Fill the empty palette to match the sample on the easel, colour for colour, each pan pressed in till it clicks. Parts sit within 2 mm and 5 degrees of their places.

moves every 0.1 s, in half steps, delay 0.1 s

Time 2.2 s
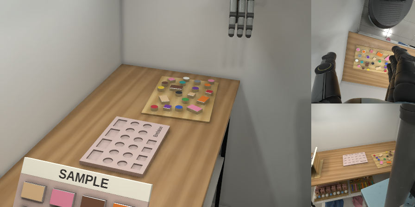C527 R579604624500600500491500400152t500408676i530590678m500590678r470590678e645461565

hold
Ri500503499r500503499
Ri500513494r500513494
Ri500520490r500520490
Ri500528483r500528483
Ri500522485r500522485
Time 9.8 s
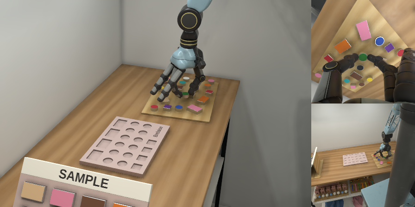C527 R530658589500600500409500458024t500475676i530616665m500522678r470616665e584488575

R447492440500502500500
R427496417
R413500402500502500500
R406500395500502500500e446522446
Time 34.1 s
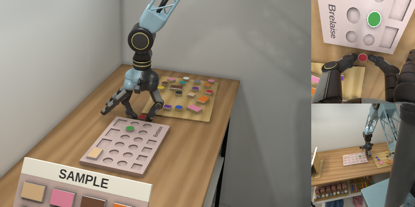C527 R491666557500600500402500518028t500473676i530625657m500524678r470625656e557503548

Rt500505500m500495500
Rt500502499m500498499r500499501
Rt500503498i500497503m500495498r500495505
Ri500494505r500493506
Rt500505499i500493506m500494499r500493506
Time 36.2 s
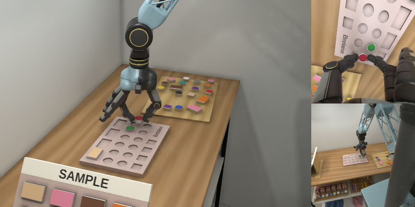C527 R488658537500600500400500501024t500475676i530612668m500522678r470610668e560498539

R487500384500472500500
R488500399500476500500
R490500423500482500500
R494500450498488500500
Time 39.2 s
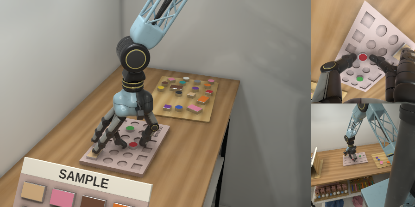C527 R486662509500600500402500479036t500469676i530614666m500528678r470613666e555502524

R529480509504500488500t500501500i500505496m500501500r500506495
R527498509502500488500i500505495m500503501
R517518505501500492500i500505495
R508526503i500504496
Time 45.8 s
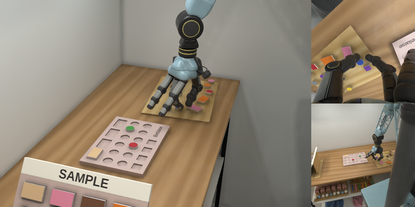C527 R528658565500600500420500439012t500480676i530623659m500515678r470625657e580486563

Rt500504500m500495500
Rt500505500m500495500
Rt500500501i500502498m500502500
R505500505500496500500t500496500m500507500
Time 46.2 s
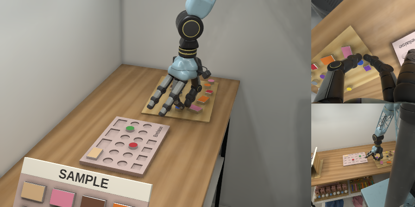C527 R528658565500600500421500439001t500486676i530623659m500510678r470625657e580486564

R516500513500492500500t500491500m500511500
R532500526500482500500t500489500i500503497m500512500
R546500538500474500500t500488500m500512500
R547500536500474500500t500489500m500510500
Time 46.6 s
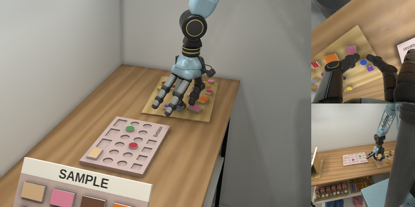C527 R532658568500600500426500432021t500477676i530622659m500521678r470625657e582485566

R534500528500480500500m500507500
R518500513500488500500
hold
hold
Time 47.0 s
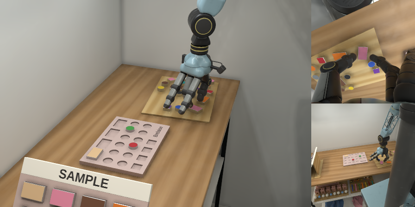C527 R538658573500600500436500424038t500468676i530622659m500530678r470625657e587484571

R500500500
hold
R500504500
R500510500
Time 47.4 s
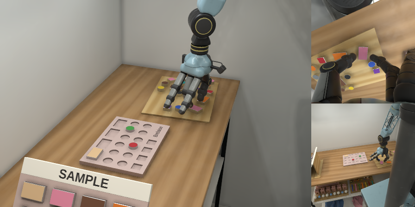C527 R538658573500600500435500424039t500468676i530622659m500530678r470625657e587484571

R500520500
R500528500
R500528500
R500520500
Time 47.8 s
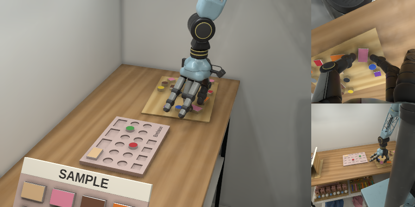C527 R538662573500600500435500424039t500468676i530622659m500530678r470625657e584487572

R502510500
hold
hold
R500502500
R500504500t500502500i500502498m500498500
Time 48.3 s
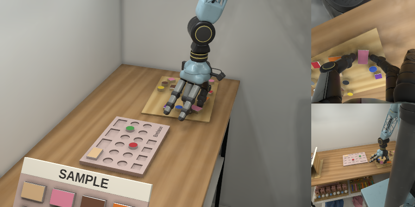C527 R538664573500600500435500424039t500468676i530622659m500530678r470625657e581488572

Rt500505500m500495500
hold
Rt500505500m500495500
Rt500505500m500495500
Rt500505500m500495500
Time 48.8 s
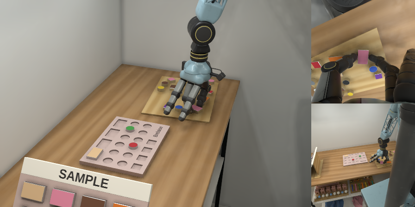C527 R538664574500600501435501424031t500471676i530621660m500525678r470625657e581488571

Rt500502500m500499500
Rt500503499i500502498m500496499r500498501
Rt500504498i500499501m500495498r500495504
Rt500505498i500497502m500494498r500493506
Rt500505499i500497503r500493506
Ri500497502r500492506
Ri500495504r500493505
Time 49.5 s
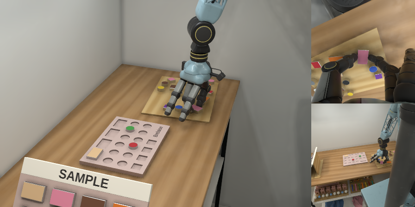C527 R538664574500600501435501424028t500473676i530618663m500524678r470618662e581488571

R498500498r500494504
R498486498i500495503r500495503
R498472498i500498501
R495468495498504500500
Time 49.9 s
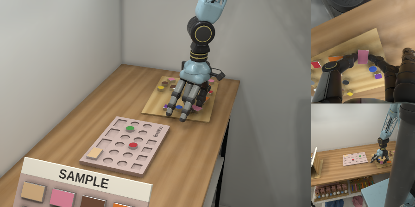C527 R538664573500600501435501424028t500473676i530613667m500524678r470610668e582488571

R482476487498508500500i500496502r500499501
R457486468500518500500
R432492448500530500500
R413498429500540500500
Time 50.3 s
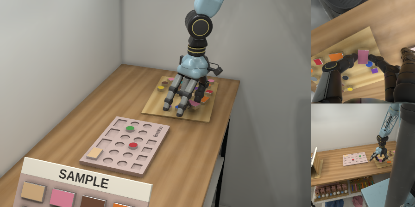C527 R534658570500600500431500428028t500473676i530609669m500524678r470609669e584485569

R400500420500544500500
R394500417500546500500
R392500415500546500500
R394502417500548500500
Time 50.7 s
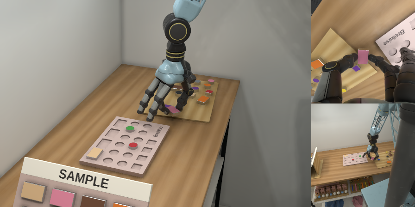C527 R514658555500600500412500452028t500473676i530607669m500524678r470608669e572489556

R394500417502548502500
R394500417502546502500
R394500415500546502500
R392500417500546502500
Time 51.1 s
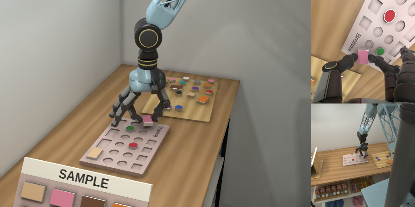C527 R493658538501600500401501485028t500473676i530607669m500524678r470608669e561497540

R396500418502546502500
R405500423502542502500
R418502434500536502500
R440500456500526502500
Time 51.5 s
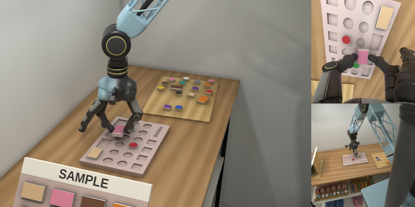C527 R472658520501600500402501518028t500473676i530607669m500524678r470608669e552507525

R464500474500514502500
R484498487500506502500
hold
R502500500500500502500
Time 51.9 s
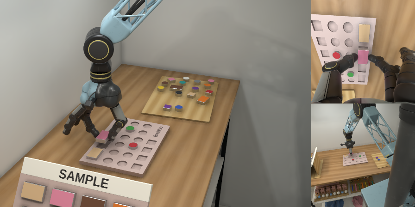C527 R463658514501600500405501531028t500473676i530607669m500524678r470608669e548512520

hold
hold
R500508502
R502518500
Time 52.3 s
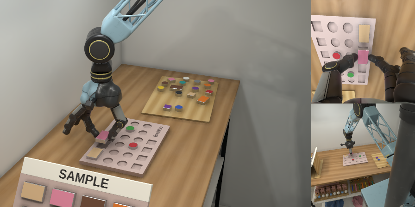C527 R463658514500600500405500531028t500473676i530607669m500524678r470608669e548512520

R502524500
R502522500t500503499m500496499
Rt500501500m500499500
Rt500499500m500501500
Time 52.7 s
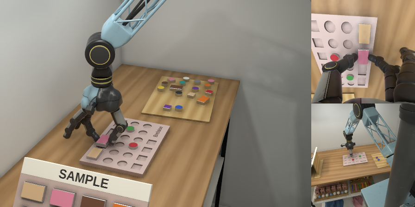C527 R463662514500600500405500531028t500473676i530607669m500524678r470608669e547514520

R500502500
Rt500498500
Rt500498500m500501500
Rt500496500m500503500
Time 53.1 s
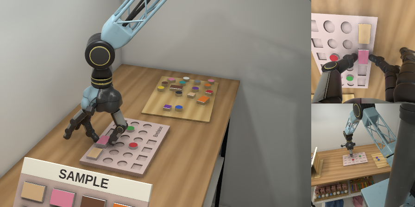C527 R463663514500600500405500531030t500472676i530607669m500526678r470608669e547514520

Rt500494500m500504499
Rm500504500
Rt500494501m500502500
hold
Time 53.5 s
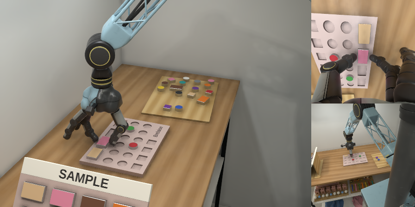C527 R463663514500600500405500531037t500469675i530607669m500529678r470608669e547514520

Rm500499500
hold
R502492500
R504484499500500498500
R517478495499500494500t500500501i500505497r500505497
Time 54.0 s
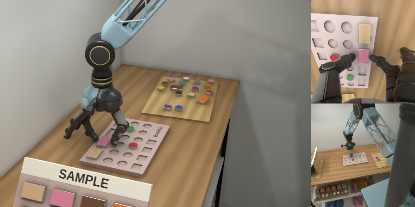C527 R463662514500600500405500531040t500466676i530607669m500529678r470608669e547514520

R530482491496500489500t500502499i500511493r500510493
R530498493496500489500t500503499i500512492r500512491
R519514495497500491500i500511492m500501500r500510492
R511524498i500507494r500507494
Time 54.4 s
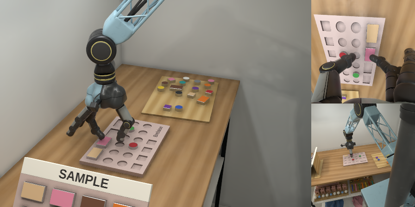C527 R468660512506600498405506530038t500467676i530618662m500529678r470618663e548512521

R504524499m500501501r500505496
R504524499
Rm500501503
Ri500503497
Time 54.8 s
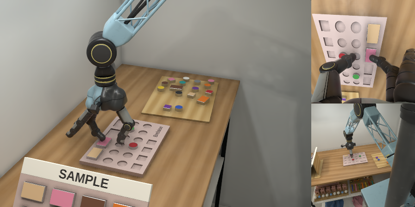C527 R468661512506600498405506530037t500468676i530620661m500528675r470625657e547513521

Ri500503497m500503504
R507518497t500501500i500505495
R507504497t500502500m500500502
R508490499499500496500t500503499i500504496m500499501r500499501
R510486502502500502500t500503500i500501499m500497500r500496504
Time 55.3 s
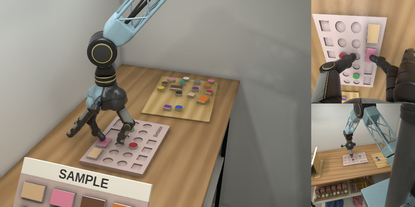C527 R469660512506600498405506531037t500468676i530619662m500529677r470624657e548512520

R514482512503504509500t500503499i500499501m500496499r500494505
R533482536502512511500t500503500i500499501r500494505
R556486564503522507500t500500501i500508493m500500501r500503497
R577488588502530502500t500499501i500505496m500502501r500506495
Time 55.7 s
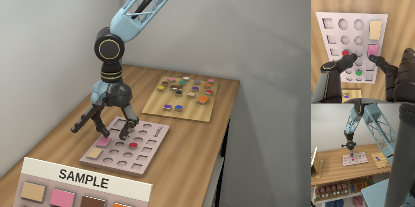C527 R472658515501600499406501534031t500471675i530617664m500526677r470619662e552506521

R587492596500534500500i500505496
R590496602500536500500i500504496
R590498604500536500500
R590500602500534498500
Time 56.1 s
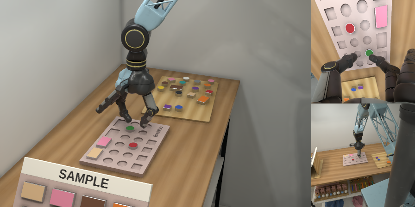C527 R489656534499600500416500555033t500471676i530622659m500527678r470625657e560496528

R590502602500534498500
R590504602500536498500
R591506600500536498500
R582508591500532498500
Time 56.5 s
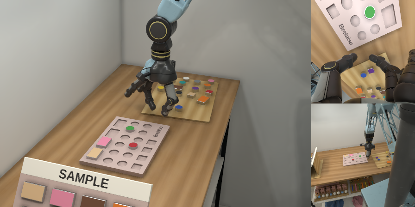C527 R507656555500600500433500574033t500471676i530624657m500527678r470625657e567490538

R570508579500526500500
R551506557500518500500e516494539
R533504536500512500500e510496526
R514502514500506498500e503500509
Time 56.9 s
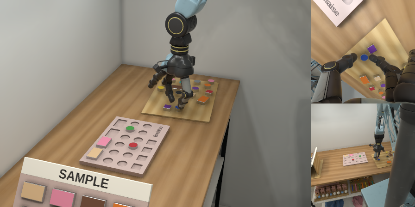C527 R522658572499600499448500586033t500471676i530624657m500527678r470625657e572487548

R503500505e500502500
Re499502496
hold
R500502500
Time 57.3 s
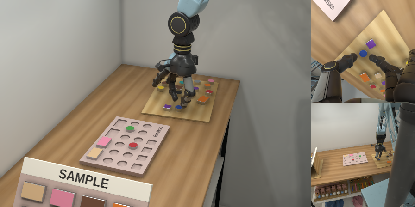C527 R524658574500600499451500587033t500471676i530624657m500527678r470625657e572487549

R500506500
R498512500
R498522500502500500500
R500530500
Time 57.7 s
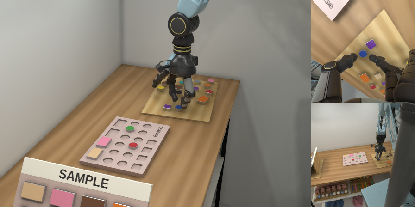C527 R524659574500600500451500587033t500471676i530624657m500527678r470625657e571488549

R500526500
R500516500
R500508500
hold
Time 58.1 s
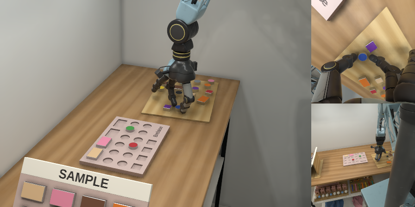C527 R523664574500600500451500587033t500471676i530624657m500527678r470625657e568491550

Rt500499500
Rt500501500m500499500
Rt500505500m500496500
hold
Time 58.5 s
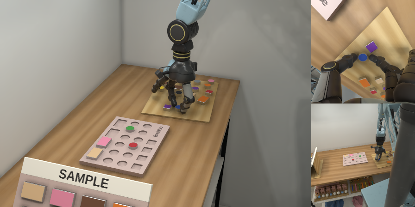C527 R523664574500600500450500587033t500471676i530624657m500527678r470625657e568492550

Rm500496500
Rt500505500m500496500
Rt500505500m500496500
Rt500501500m500499500
Rt500503498i500496504m500495498r500497503
Ri500493506r500494505
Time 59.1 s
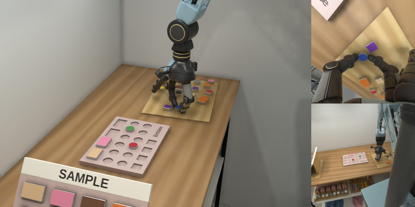C527 R523664574500600500450500587025t500475676i530624657m500523678r470625657e568491550

Rt500505499i500493506m500494499r500493506
Ri500493505m500495499r500494505
Ri500493505r500494505
Ri500493505r500495504
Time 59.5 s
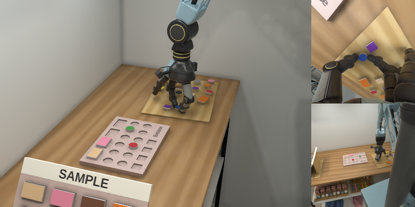C527 R523664574500600500450500587024t500475676i530616664m500522678r470618663e568492550

R502500502i500493505r500497502
R502486502r500500499
R500472500r500500499
R495468493r500497502
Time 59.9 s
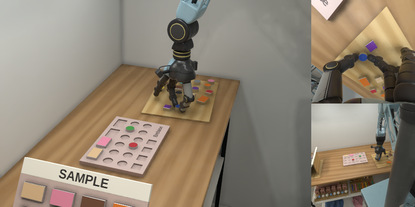C527 R523663574500600500451500587024t500475676i530609669m500522678r470614666e569491550

R487476484500502500500r500494504
R470488461500506500500
R456494438500508500500
R441498417500510498500
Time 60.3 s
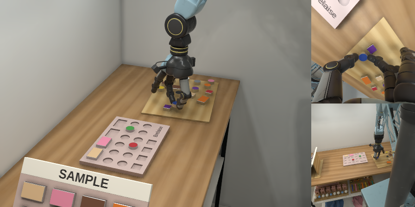C527 R519658568500600500453500588024t500475676i530608669m500522678r470609669e570488545

R429500405500510500500
R424500398500512500500
R424500396500512500500
R426500398500512500500
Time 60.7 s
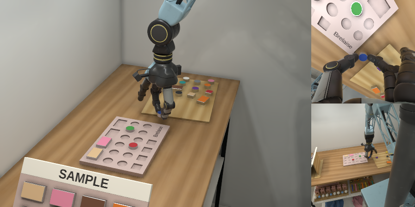C527 R505658549500600500460500592024t500475676i530608669m500522678r470608669e565491531

R426502396500512502500
R426500398500512502500
R426500398500512502500
R424500398500512502500
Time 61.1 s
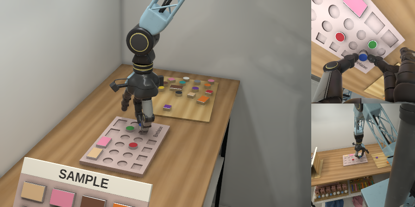C527 R490658528500600500469500595024t500475676i530608669m500522678r470608669e560497515

R426500398500512502500e480538440
R434500410500510500500e480538448
R446500424500508502500e485534455
R462500447500506502500e489524468
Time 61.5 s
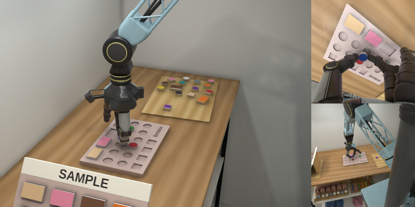C527 R476658508501600500477500597024t500475676i530608669m500522678r470608669e555505502

R477500468e493516483
R488500488e497506493
R496500497e498502500
Re500500502
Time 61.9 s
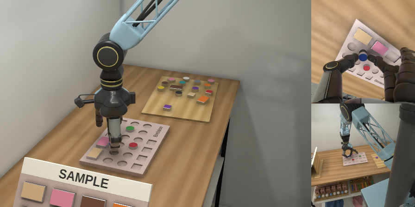C527 R471658502500600500478500598024t500475676i530608669m500522678r470608669e554509497

hold
R500500500500502500500
R500500500
R500504500
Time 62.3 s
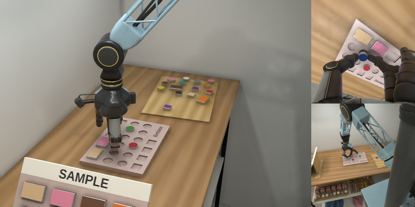C527 R471658502500600500479500598024t500475676i530608669m500522678r470608669e554509497

R500514502
R500520502
R502524502
R502518500t500502499m500497499
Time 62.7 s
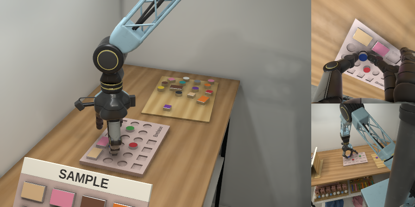C527 R471661502500600500479500598024t500475676i530608669m500522678r470608669e553510497

R500508500t500499500m500499500
Rm500501500
hold
Rt500498500m500501500
Rm500501500
Rt500494501m500504500
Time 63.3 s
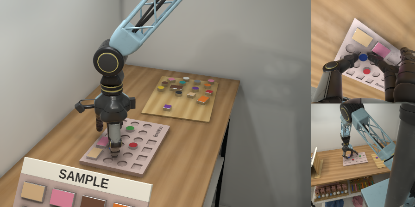C527 R471663502500600500479500598026t500475676i530608669m500524678r470608669e552511497

Rt500494501m500505500
Rt500494501
Rt500494501m500502500
Rm500499500
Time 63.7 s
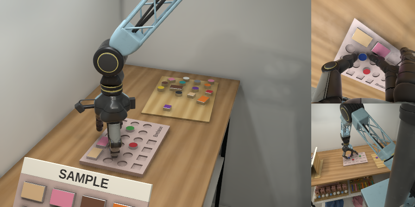C527 R471663502500600500479500598033t500472676i530608669m500528678r470608669e552511497

Rm500499500
R502498498t500496501
R502490498
R504482490496500499500
R506476477490500498500t500502500i500508495r500508495
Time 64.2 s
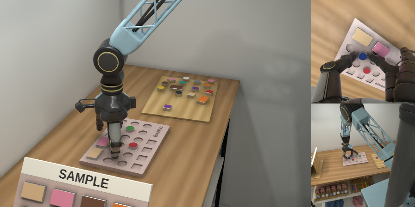C527 R471662502500600500479500598037t500467677i530608669m500528678r470608669e552511497

R507488471488500498500t500503499i500512491r500512492
R506508477490500496500i500512491r500513491
R502522486i500505495r500508493
R501524496i500508493r500505496
